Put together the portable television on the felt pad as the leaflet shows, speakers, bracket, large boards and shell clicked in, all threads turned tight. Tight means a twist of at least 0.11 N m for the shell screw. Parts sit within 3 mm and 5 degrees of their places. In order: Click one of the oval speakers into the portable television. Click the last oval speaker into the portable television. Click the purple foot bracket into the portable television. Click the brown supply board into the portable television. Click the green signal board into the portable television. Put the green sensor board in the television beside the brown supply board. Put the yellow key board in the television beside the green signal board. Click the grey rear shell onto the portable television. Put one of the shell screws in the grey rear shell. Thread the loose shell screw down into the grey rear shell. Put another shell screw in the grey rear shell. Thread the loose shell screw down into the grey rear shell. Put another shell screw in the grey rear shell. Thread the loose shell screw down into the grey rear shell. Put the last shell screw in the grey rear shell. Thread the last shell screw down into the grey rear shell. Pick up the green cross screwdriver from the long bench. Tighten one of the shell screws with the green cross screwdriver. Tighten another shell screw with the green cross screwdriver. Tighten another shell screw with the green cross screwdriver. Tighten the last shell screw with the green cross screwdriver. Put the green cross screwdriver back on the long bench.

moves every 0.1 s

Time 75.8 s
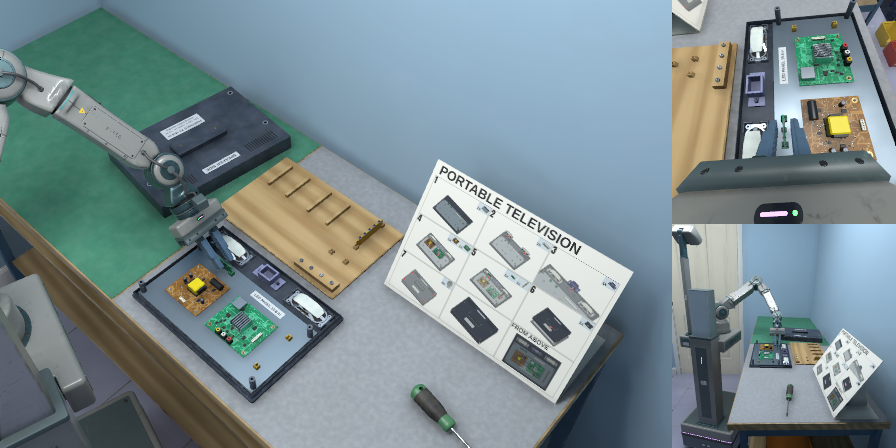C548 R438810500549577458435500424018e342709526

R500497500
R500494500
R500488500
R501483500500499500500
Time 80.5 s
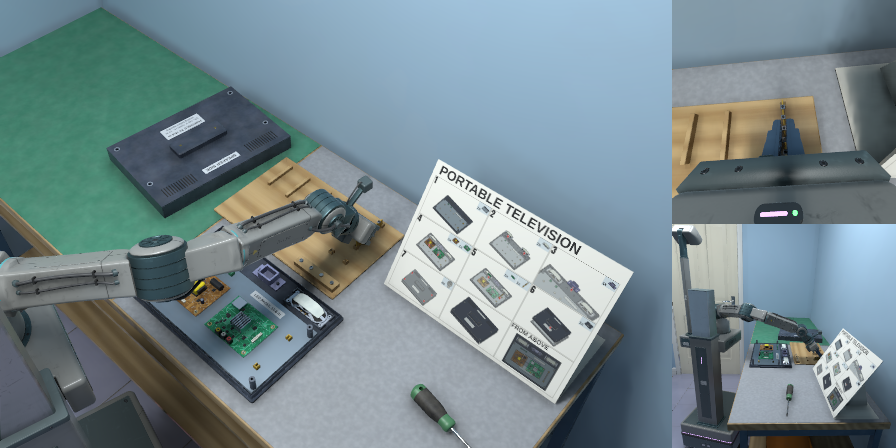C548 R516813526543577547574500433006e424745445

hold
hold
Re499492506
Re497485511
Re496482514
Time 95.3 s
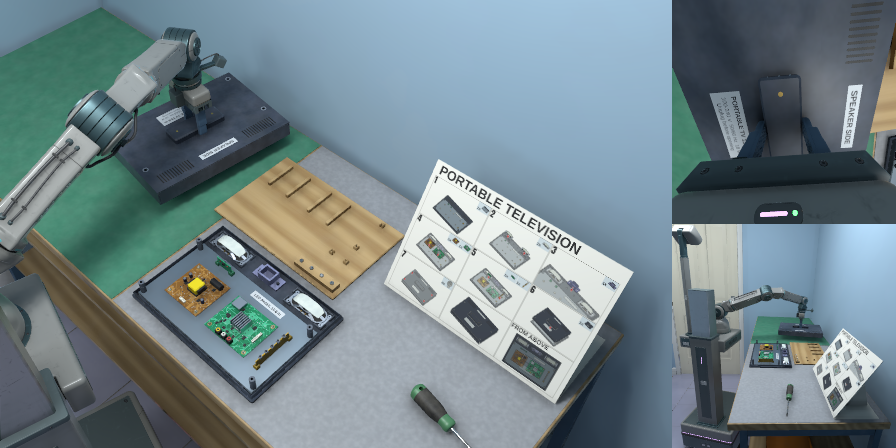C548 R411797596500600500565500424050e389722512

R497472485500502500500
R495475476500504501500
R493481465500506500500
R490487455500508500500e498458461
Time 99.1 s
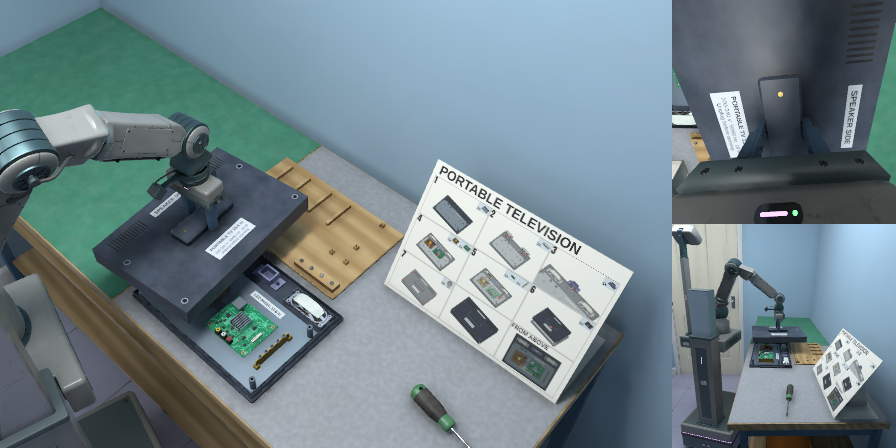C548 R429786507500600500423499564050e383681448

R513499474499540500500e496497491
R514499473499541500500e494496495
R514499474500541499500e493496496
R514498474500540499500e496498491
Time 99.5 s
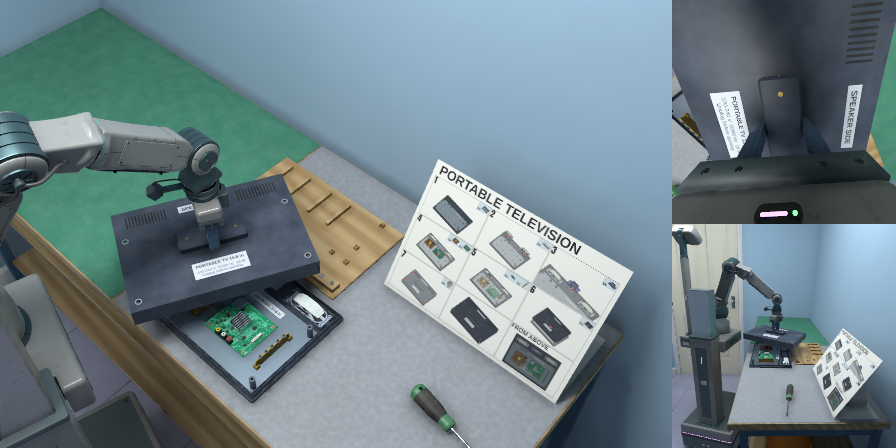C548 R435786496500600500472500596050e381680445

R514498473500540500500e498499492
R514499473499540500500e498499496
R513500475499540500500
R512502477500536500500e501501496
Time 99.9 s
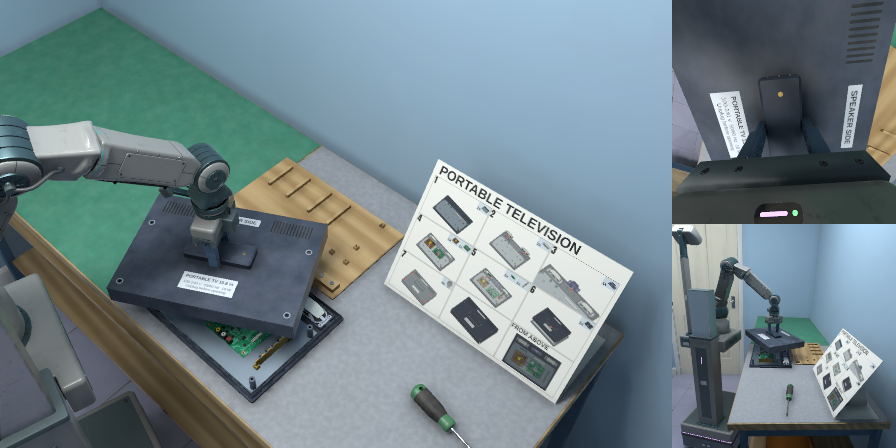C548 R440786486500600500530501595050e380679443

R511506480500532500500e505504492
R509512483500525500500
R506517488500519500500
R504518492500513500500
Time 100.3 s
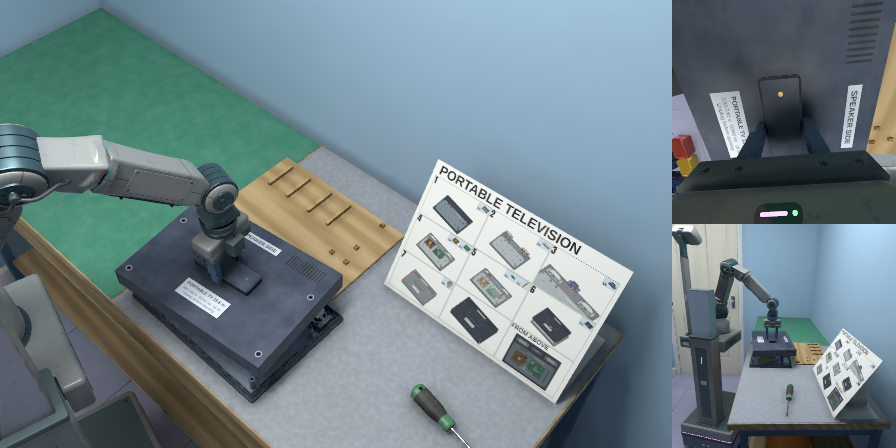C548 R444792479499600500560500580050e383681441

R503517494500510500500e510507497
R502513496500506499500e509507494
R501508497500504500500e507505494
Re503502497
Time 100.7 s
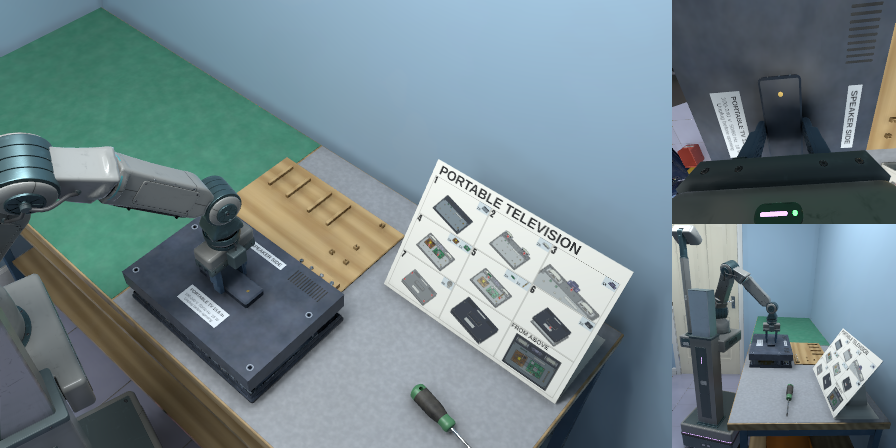C548 R445797478499600500567500574050e387684439

hold
R500499500
hold
R500500500500501499500
R500503500
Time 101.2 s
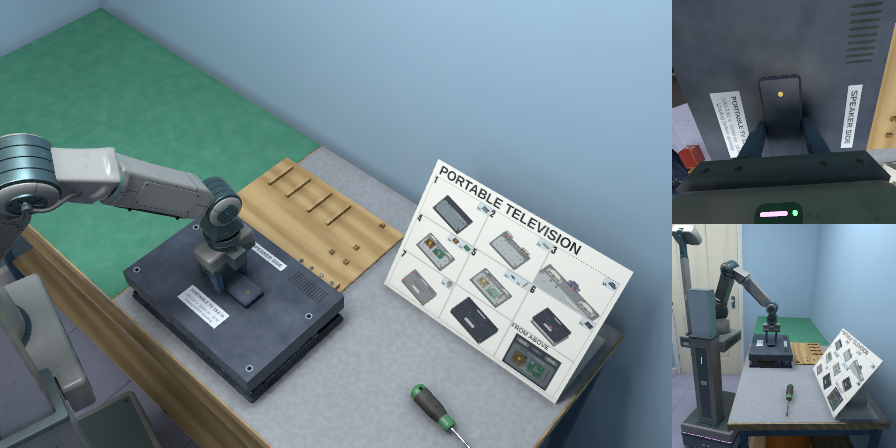C548 R445797478500600500568500574050e387684439

R499507500
R499512500
R500515500
R500514500
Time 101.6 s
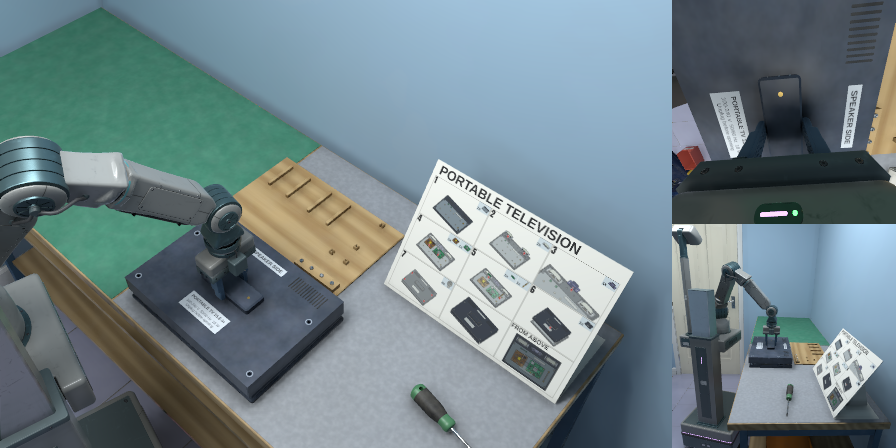C548 R445803478500600500567500574050e389686440

R500511500
R500509499
R499510499
R499511499
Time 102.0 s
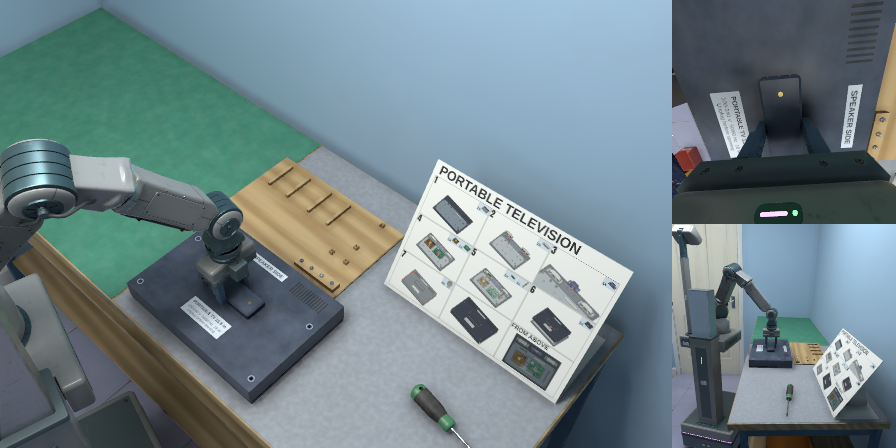C548 R445806478500600500567500574050e392688440

R499512500
R499515499
R499516499
R499517499
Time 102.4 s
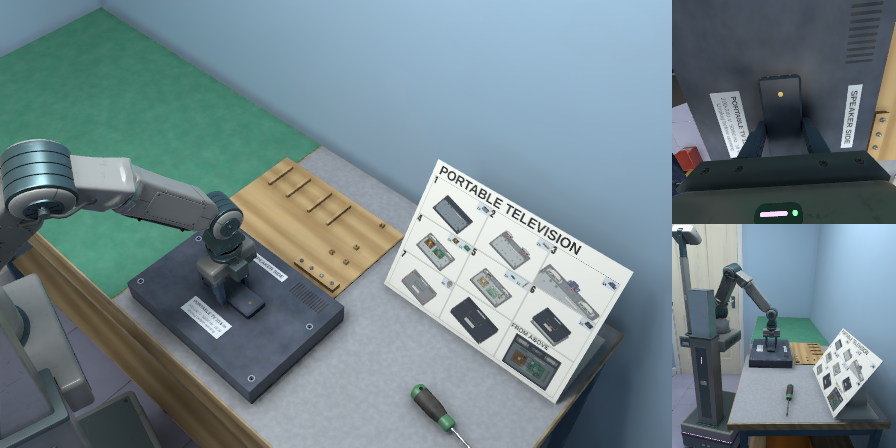C548 R445807478500600500567500574050e392688441

R499516499
R499512499
R499507499
R499502499
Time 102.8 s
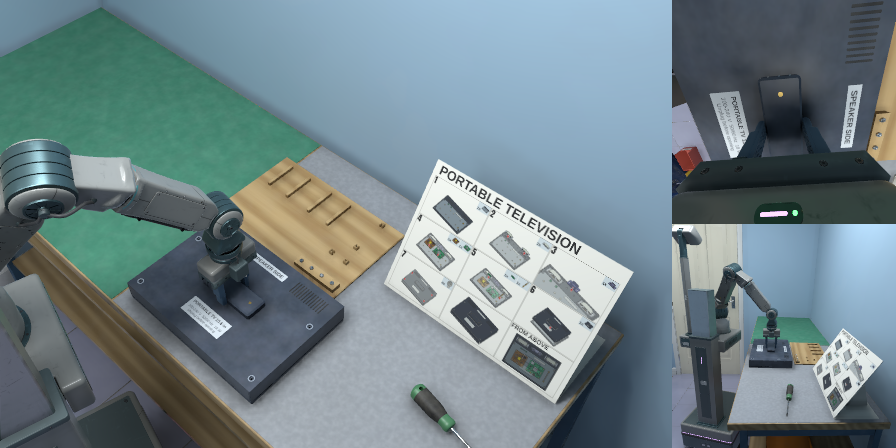C548 R445807478500600500567500574050e392688441

R499498499
R499497499500500501500
hold
hold
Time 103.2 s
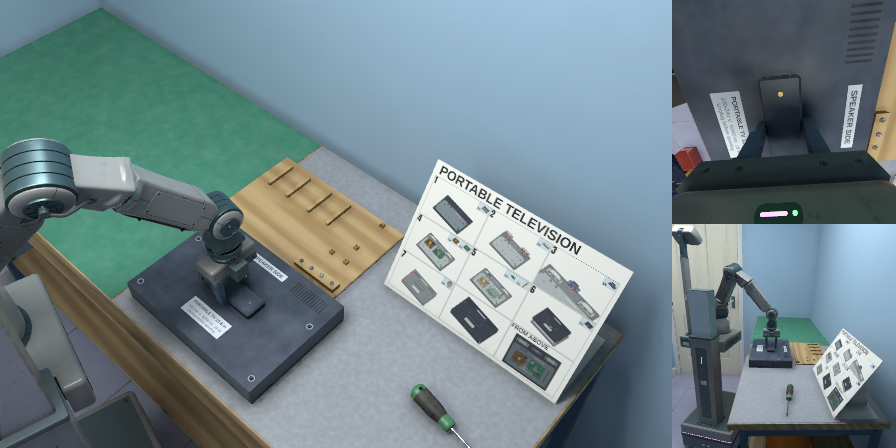C548 R445807478500600500567500574050e392688441

hold
hold
hold
hold
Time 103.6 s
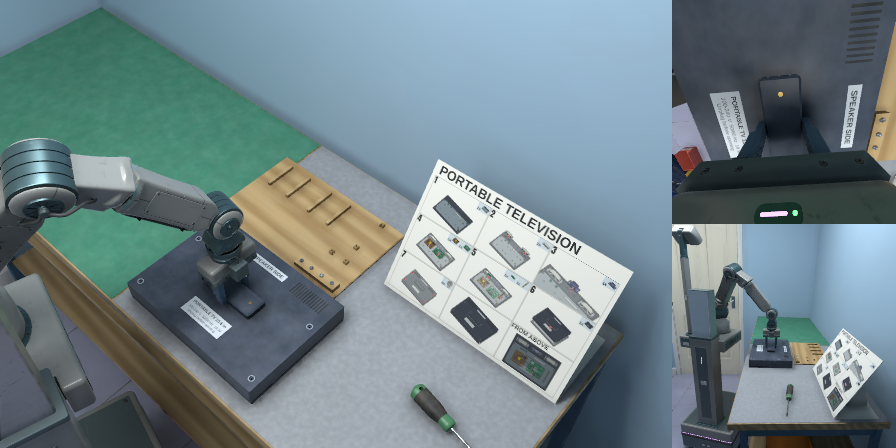C548 R445807478500600500567500574050e392688441

hold
hold
hold
hold
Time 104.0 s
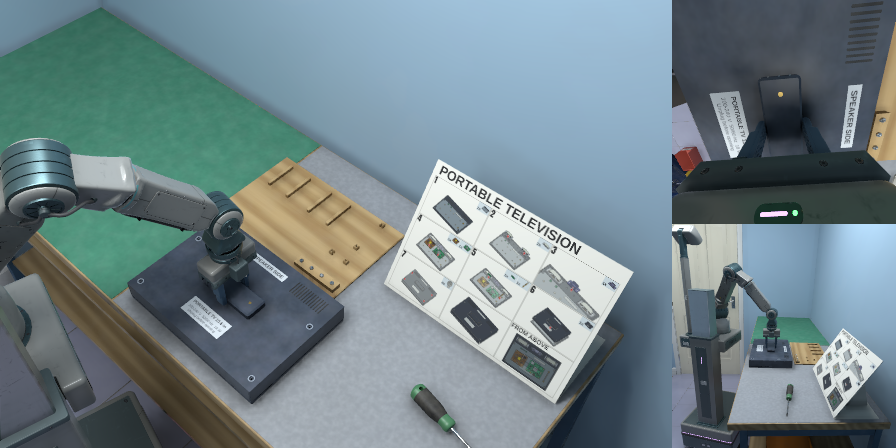C548 R445807478500600500567500574050e392688441

hold
hold
hold
hold
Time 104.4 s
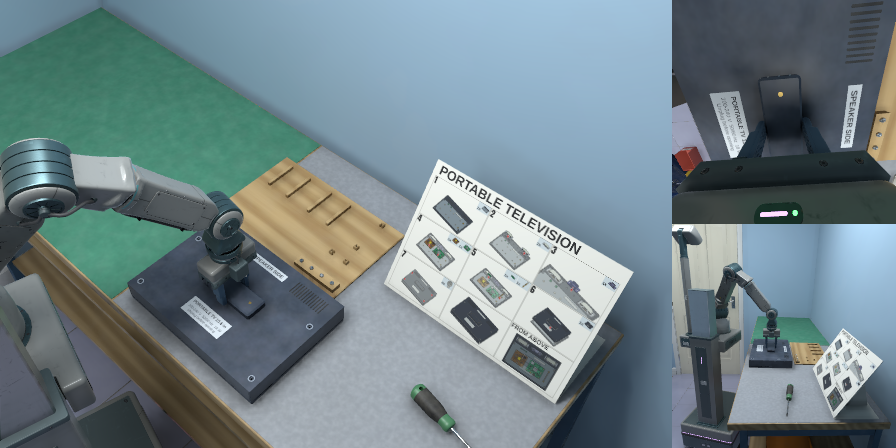C548 R445807478500600500567500574050e392688441

hold
hold
hold
hold
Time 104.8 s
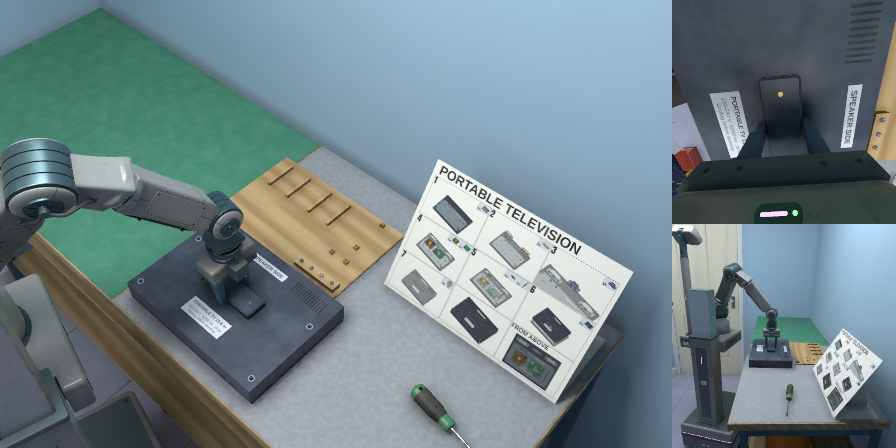C548 R445807478500600500567500574050e392688441

hold
R499499500500500500500
hold
hold
hold
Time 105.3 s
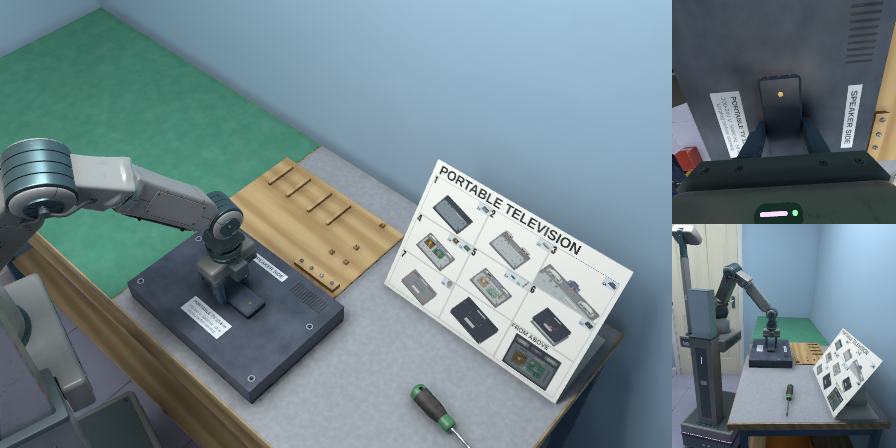C548 R445807478500600500567500574050e392688441

R500499500
hold
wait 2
R500500500500500500512
hold
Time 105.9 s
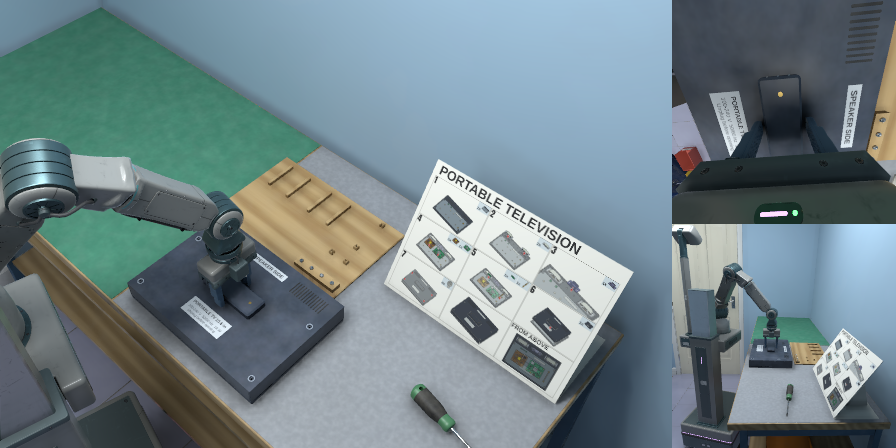C548 R445807478501600500567500574062e392688441

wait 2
R499499500
R499493500
R499484499500500501500
R500471499
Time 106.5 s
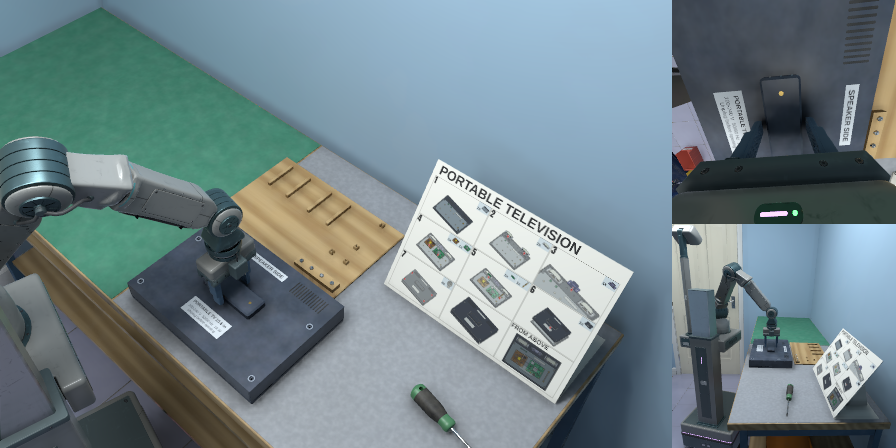C548 R445804478500600500567500574062e390687440

R500459499
R500452500
R499451501
R500461500
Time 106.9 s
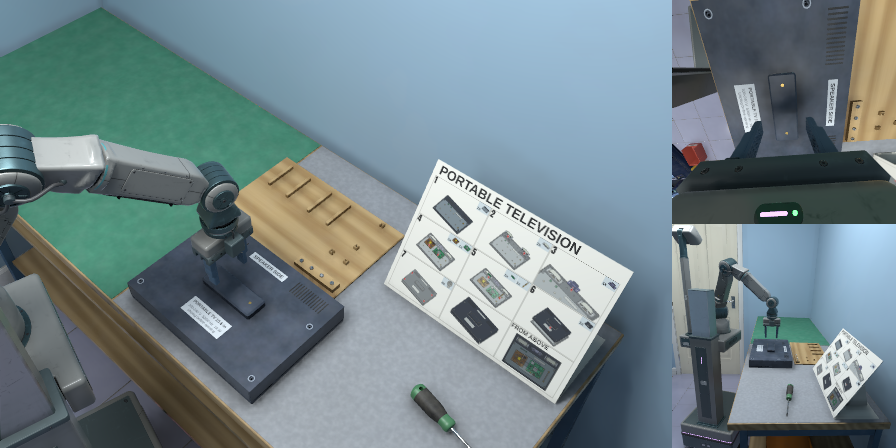C548 R445788478500600500567500574062e381680440

R500474500
R500487500
hold
hold
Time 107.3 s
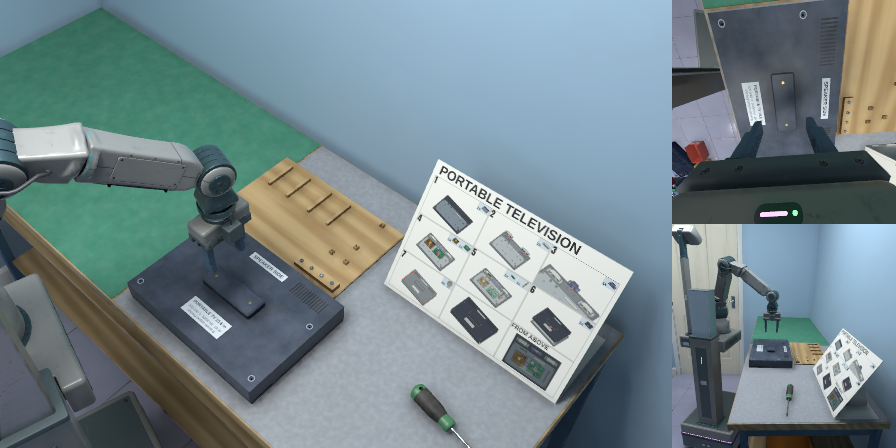C548 R444778478500600500567500574062e377678440

hold
hold
R501500500499499499500
R503500499498496497500
R505501498496493495500
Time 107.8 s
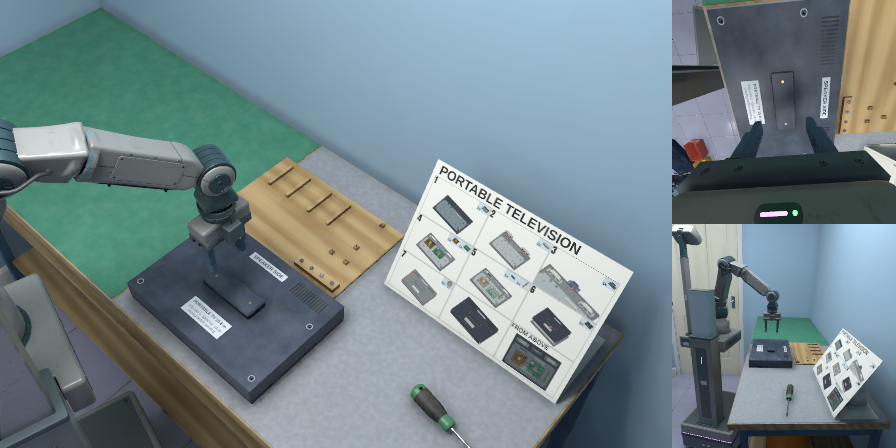C548 R445779478501600499566500576062e377677441

R506501498494490493500
R508500499493486491500
R510498500491483489500
R512495501490479488500
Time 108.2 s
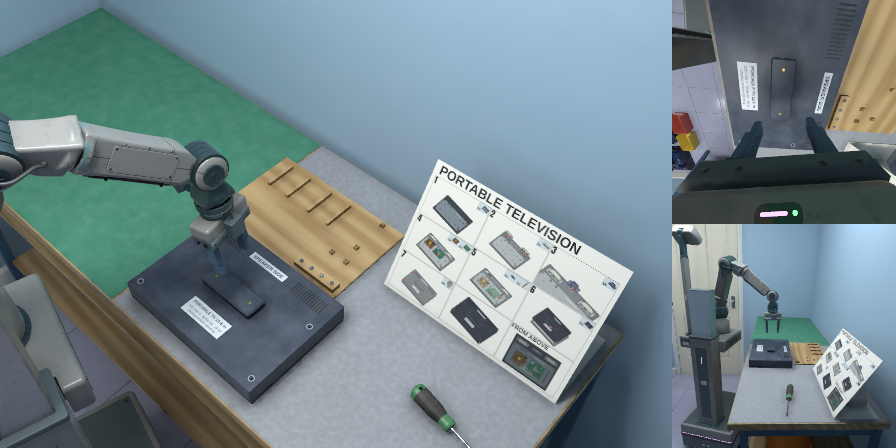C548 R448779477514598490551501586062e375676443

R514493504488476487500
R515491509487472485500
R515488514487469484500
R513485520486465485500
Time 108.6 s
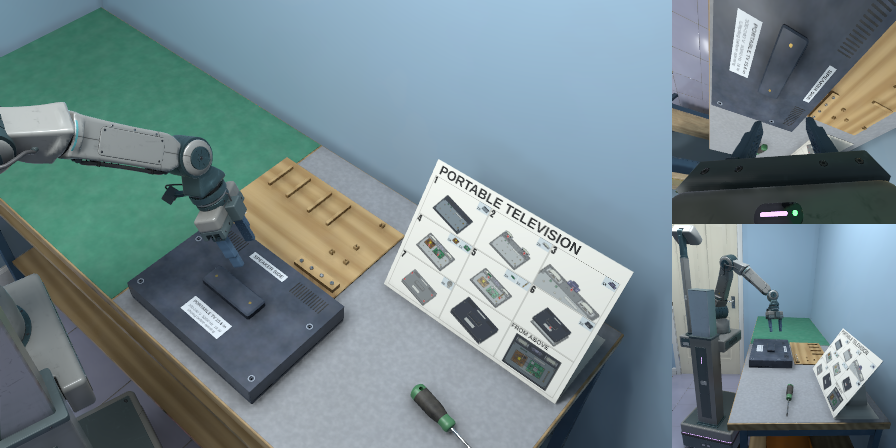C548 R454775480539591484515511598062e370674448

R510483526485462485500e481492515
R505482534484459485500e478492515
R498482541483457485500e477492513
R491483544482455486500e477493510
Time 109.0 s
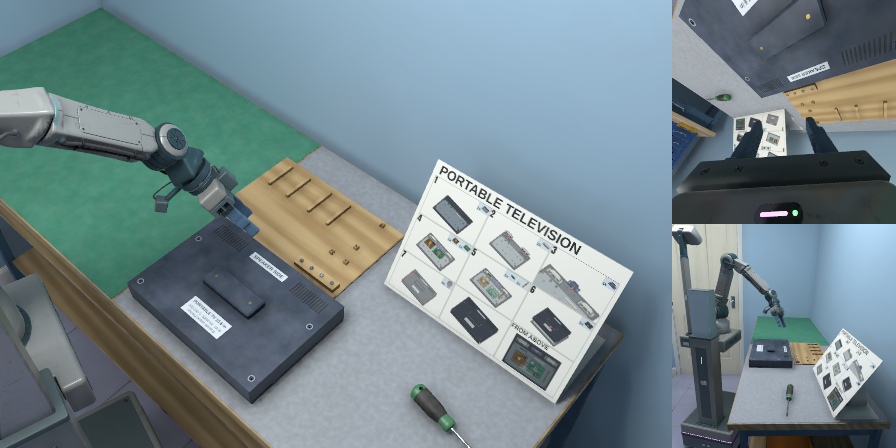C548 R457768494564577495465535587062e362671454

R484486548482453488500e477493508
R478489549482453489500e479494506
R475493546482455489500e483496506
R476497542482458490500e488497505
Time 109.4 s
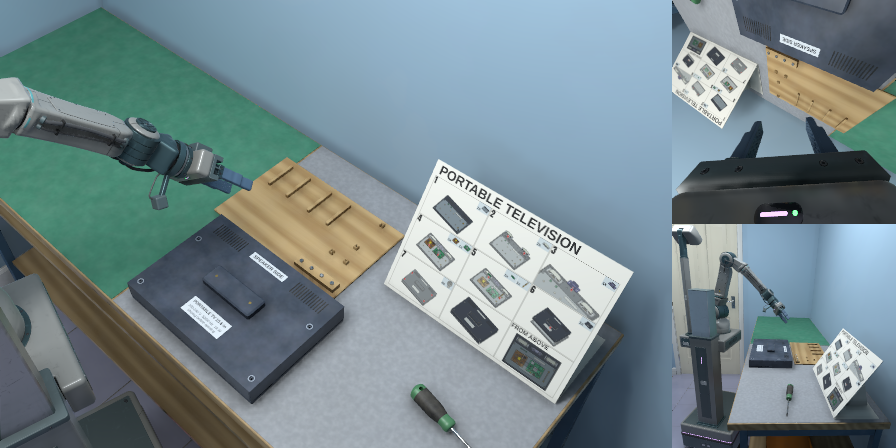C548 R448763513571567522430561538062e354669457

R477500539482460491500e492499505
R477503534482461492500e495499506
R475506528481463493500e496499506
R473509523481465494500e496500505
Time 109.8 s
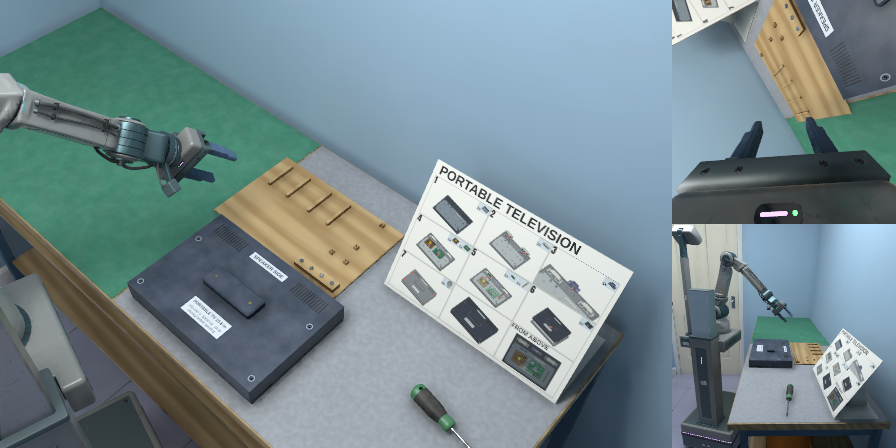C548 R438765527561568541433572480062e351668459

R473511517481466494500
R473513511481467494500
R474513506481470495500e496499505
R477514501481473496500e497500505
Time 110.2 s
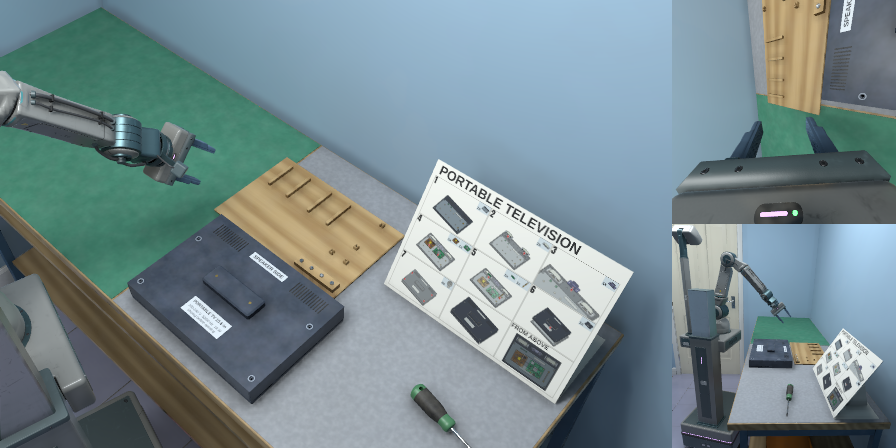C548 R427770532546576546459565436062e350668461

R480513497481475496500
R484513494483477496500
R487510493484480496500
R491509492486483496500
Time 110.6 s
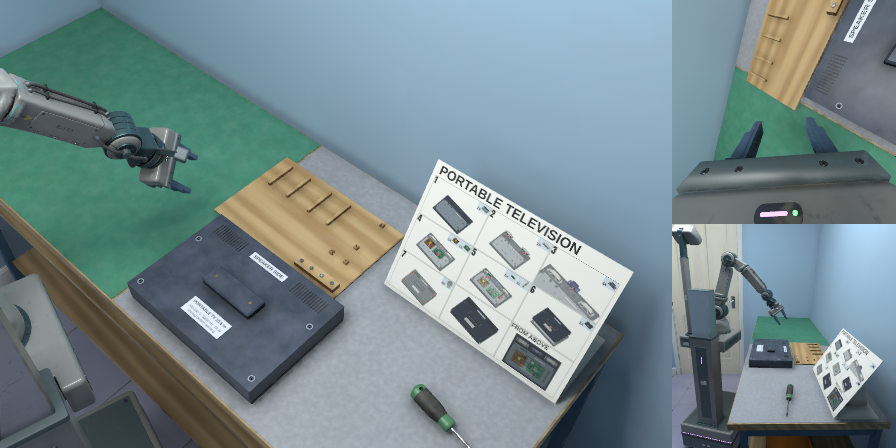C548 R420775530537584540488547413062e348668462

R494507493488486497500
R496506493490489497500
R498504494492491497500
R498503496494493498500
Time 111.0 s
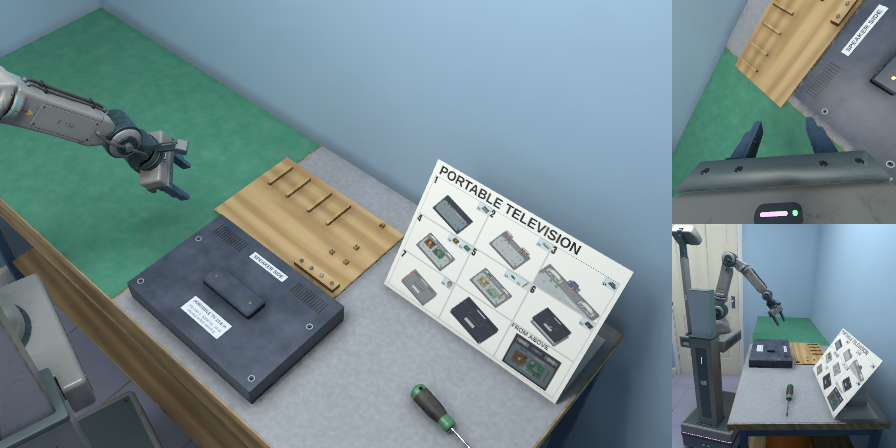C548 R418777528535588533506533406062e348668463

R500502497496496499500
R500501499
R500500500499500500500
hold
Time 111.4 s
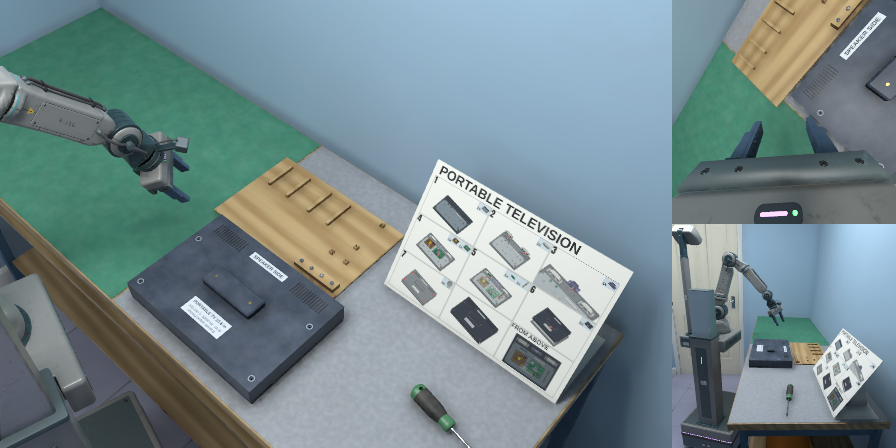C548 R418778527534589531510530405062e348668464

hold
hold
B495500505
B482500519
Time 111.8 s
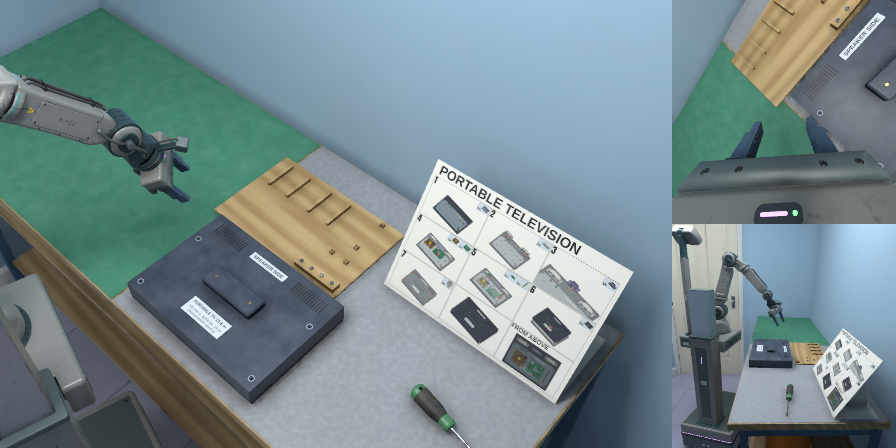C548 R418778527534589531510529405062e348668464

R500500499 B465499536
B454498548
R500500499 B452498548
B461499539
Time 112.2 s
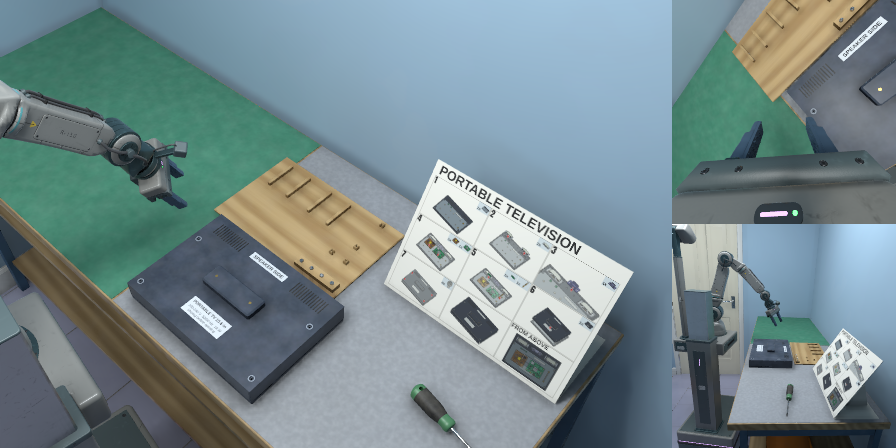C548 R416778523531589534519530406062e354668451

B478499522
R500500501 B491500502
B493500482
B486500464
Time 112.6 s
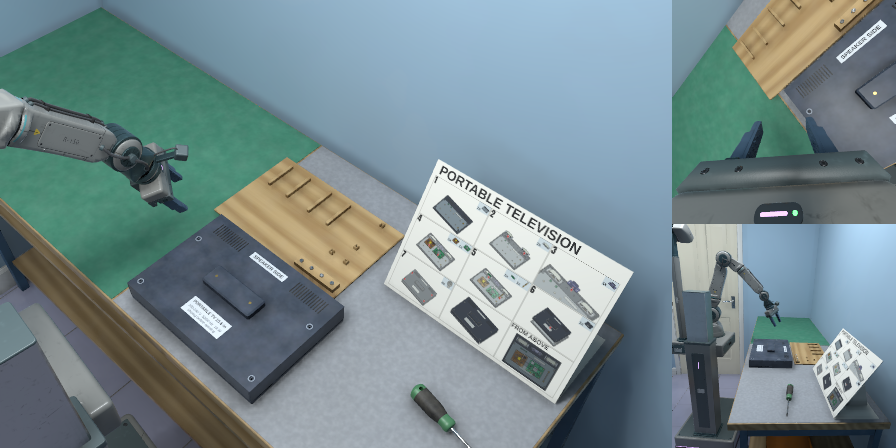C548 R417778519530589535523529407062e358668446

R503499497 B478501448
B471502436
R501500499 B467502428
B465502427
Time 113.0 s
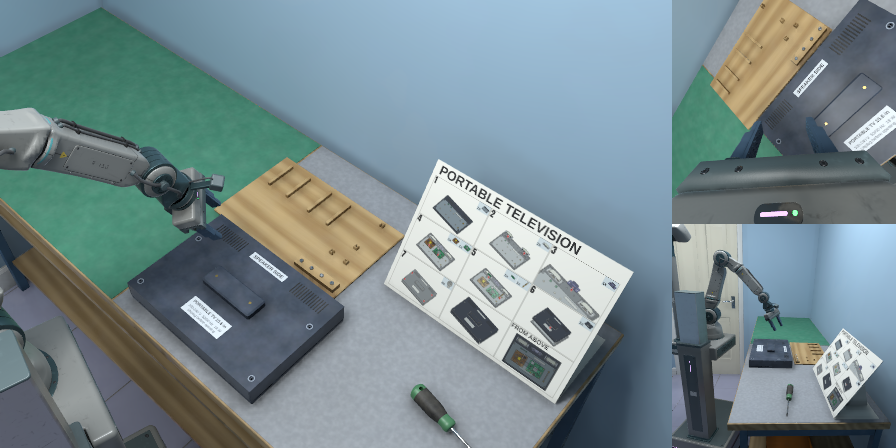C548 R441778498535589530507529405062e369668436

B466502427
B469502432
B473502441
B479501456
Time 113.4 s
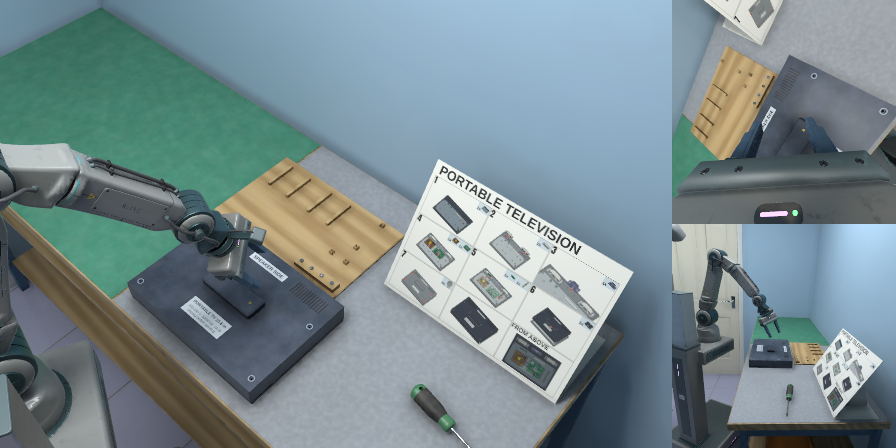C548 R463778468540589523489530405062e381668422

B487501473
R499500502 B495500490
R498500503
hold
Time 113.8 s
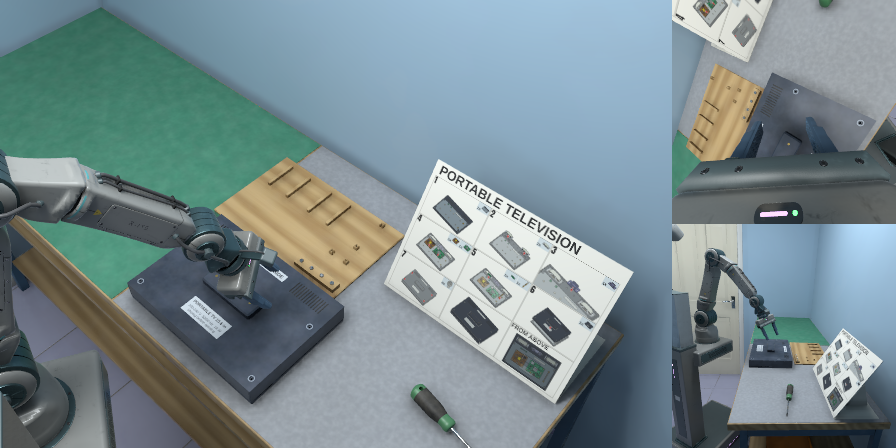C548 R467778460541589521484530406062e383668418

hold
hold
R501501501500500499460
R504504509502499496460
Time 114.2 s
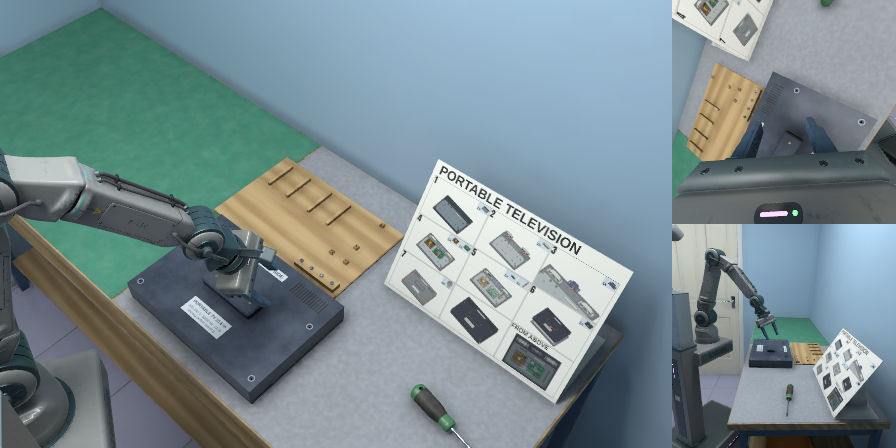C548 R467778461541589521485530406050e383668418

R508508519505497493468
R515516534508495487500
R522522546510493483500
R523527556508491485500
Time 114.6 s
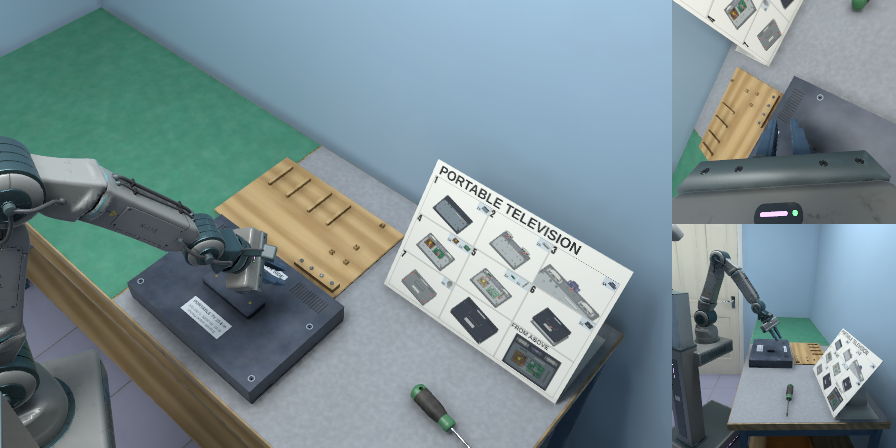C548 R471782470551581530493539408018e391672424

R523529557503491491500
R519531554493492505500
R515531548484493519500
R510527538479494528500
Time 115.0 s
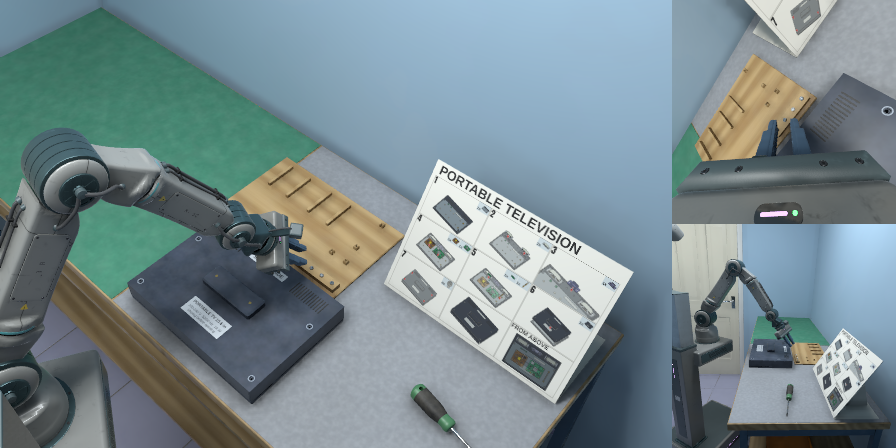C548 R480796495545583532505534406018e405683441

R506523528477495530500
R503518521478496529500
R501513517482496524500
R501508511487497517500
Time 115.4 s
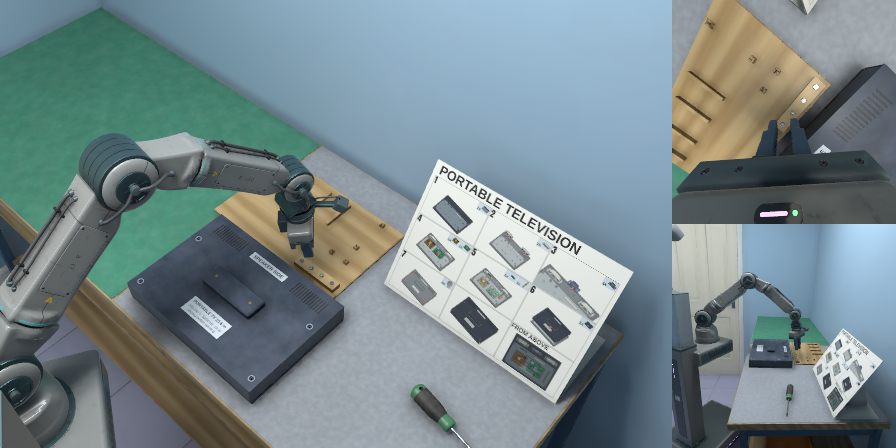C548 R482804505507600506503505400018e416701457

hold
R500500501498500502500
hold
hold
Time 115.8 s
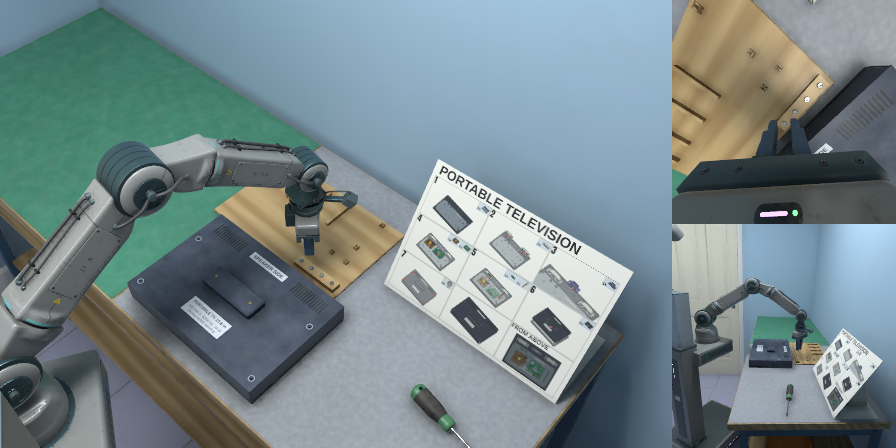C548 R482805506500600500504500400018e419706459

hold
hold
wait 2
R497503500e502499497
R494507500
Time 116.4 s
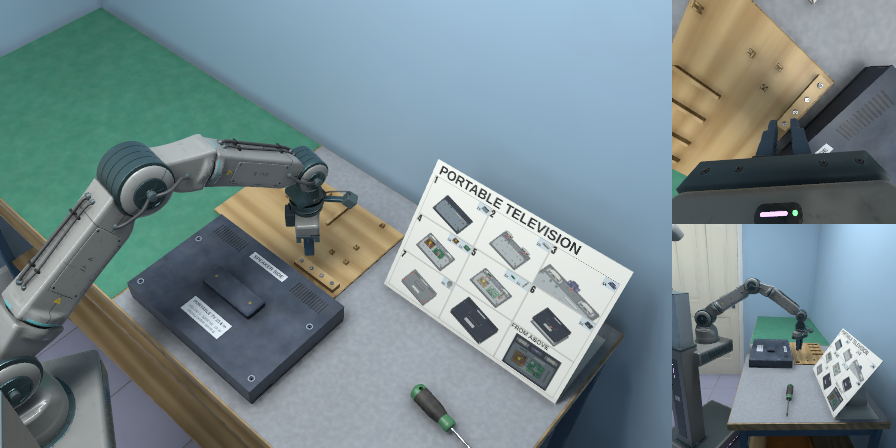C548 R482806506500600500504500400018e419706459

R490513500
R489517501
R491518501500500501500
R496516500
